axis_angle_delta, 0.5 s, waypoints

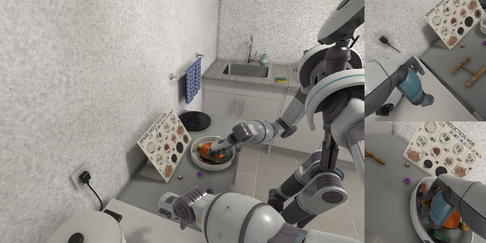R 453 17 830, 0 1 -100, 100 1 0, 8, tips 24 37 133, 27 76 135, 9 55 79. L 522 500 955, 1 0 -100, -95 31 -1, 50, tips 21 -10 153, 21 -106 155, 8 -54 93. Base. Camera 301 879 1702, 33 -76 -56, -93 -37 -4

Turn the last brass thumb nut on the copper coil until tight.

right position: -0.4 0.0 0.0; rotation: -0.02 -0.02 -1.00 53.1; gripper: 0.0; thumb: 0.1 0.4 -0.1; index: 0.1 -0.5 -0.2; middle: 0.0 0.1 -0.1
left position: 0.0 0.0 -0.1; rotation: 0.48 0.87 -0.08 0.1; gripper: 4.9; thumb: 0.0 0.0 0.0; index: 0.0 0.0 0.0; middle: 0.0 0.0 -0.1
base: 0.0 0.0 0.0
